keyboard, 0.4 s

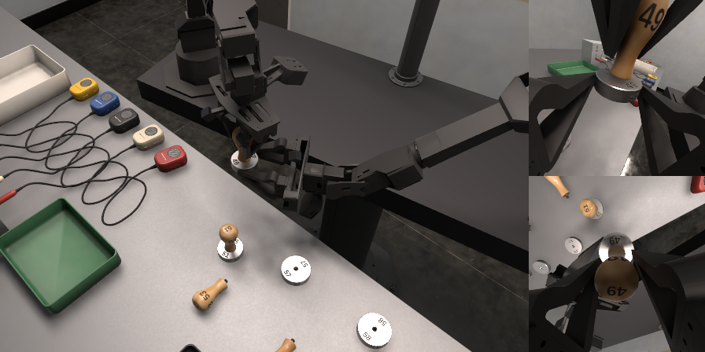R -38 540 524, 0 100 -1, -54 1 84, 37. L -33 584 521, -98 2 20, 20 0 98, 49. Camera 756, 0 76 65, 100 1 0

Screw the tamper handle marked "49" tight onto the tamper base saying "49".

R> d1 s2 k1 q49 j1 L> x10
